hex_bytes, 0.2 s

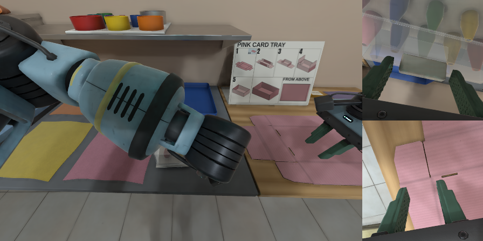R 375 281 186, -1 100 1, 2 -1 100, 38. L 42 291 243, -3 71 71, -100 1 -5, 76. Base. Head 2 44. Camera 393, 0 70 72, 100 0 0

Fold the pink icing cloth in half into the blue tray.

800800800800800800A818008008008008008004E1800800800800800
